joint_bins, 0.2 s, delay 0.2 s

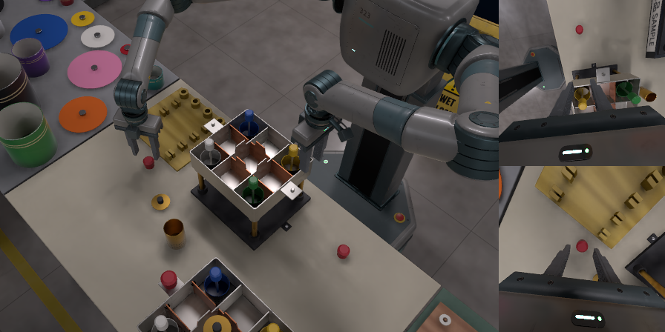R joints 82 48 -99 81 -94 74 4, 667 -385 868, 0 0 -100, -50 87 0, 57. L joints 115 25 -109 125 -76 71 3, 455 69 1070, 0 0 -100, 100 0 0, 41. Torso joints 757. Base. Camera 1089 481 2111, -40 -40 -82, -71 70 1

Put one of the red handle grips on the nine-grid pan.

122 126 127 124 126 122 127 114 118 141 116 131 109 122 122 114 129 128 128 128
